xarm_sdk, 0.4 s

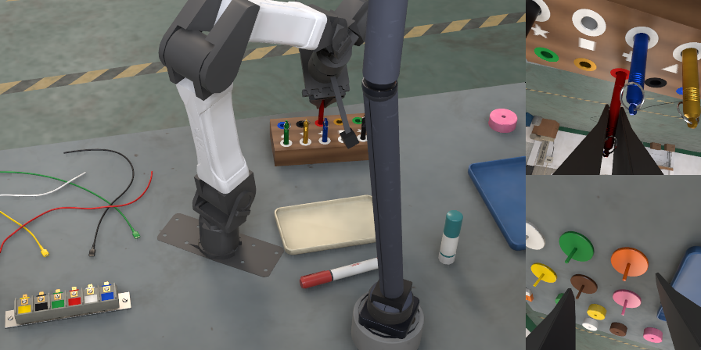R 339 -301 118, 43 1 -90, -71 61 -34, 75. L 375 257 78, 56 34 -76, -56 83 -3, 10. Camera -789 -183 1014, 67 32 -66, 43 -90 -1
right.set_servo_cartesian([339.3, -300.8, 118.2, -159.5, 15.8, -124.8])
right.set_gripper_position(850)
left.set_servo_cartesian([375.3, 257.4, 78.2, -177.5, 40.8, -144.4])
left.set_gripper_position(111)

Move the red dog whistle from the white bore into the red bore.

left.set_servo_cartesian([373.7, 258.1, 58.0, -175.5, 42.0, -143.2])
left.set_gripper_position(0)
